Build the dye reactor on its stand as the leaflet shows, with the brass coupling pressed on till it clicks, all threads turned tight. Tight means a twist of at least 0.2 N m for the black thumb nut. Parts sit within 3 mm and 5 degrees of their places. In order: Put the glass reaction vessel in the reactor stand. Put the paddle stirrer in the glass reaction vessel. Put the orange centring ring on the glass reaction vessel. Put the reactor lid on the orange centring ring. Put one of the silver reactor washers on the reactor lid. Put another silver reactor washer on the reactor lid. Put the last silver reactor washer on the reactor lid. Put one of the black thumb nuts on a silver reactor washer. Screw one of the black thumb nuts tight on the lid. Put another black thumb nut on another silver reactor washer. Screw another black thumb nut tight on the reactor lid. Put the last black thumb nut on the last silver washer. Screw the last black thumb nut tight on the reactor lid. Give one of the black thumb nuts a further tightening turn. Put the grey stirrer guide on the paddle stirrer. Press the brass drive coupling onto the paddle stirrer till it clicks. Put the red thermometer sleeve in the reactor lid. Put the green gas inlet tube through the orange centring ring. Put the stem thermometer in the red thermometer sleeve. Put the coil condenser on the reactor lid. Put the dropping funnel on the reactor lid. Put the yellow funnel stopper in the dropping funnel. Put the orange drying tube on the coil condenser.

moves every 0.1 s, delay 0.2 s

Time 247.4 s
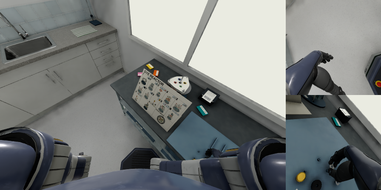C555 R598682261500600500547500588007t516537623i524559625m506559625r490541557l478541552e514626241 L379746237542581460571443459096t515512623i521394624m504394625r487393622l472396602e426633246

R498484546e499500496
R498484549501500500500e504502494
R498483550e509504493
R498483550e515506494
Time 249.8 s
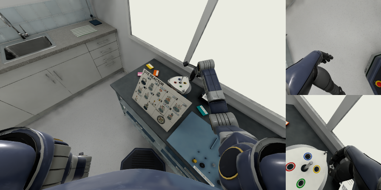C556 R592640389500600499547500588008t516536624i523559625m506559625r490543556l478542551e584605289 L379746236542581460571443459096t515512623i521394624m504394625r487393622l472396602e426633245

R499517520
R501518507
R502513500
R501505498
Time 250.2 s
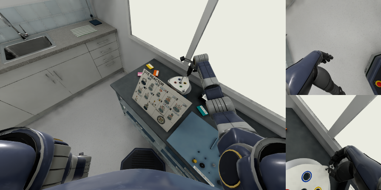C556 R591646400500600500547500588008t516536624i523559625m506559625r490543556l478542551e580599297 L379746236542581460571443459096t515512623i521394624m504394625r487393622l472396602e426633245

hold
hold
hold
hold
hold
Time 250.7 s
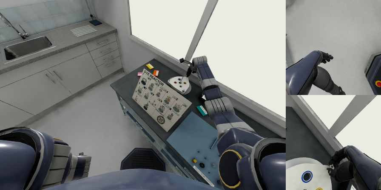C556 R591646400500600500547500588008t516536624i523559625m506559625r490543556l478542551e579600297 L379746236542581460571443459096t515512623i521394624m504394625r487393622l472396602e426633245

R500499498
hold
R500499498
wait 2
R500500499
R500501499
R500501499
R501501500
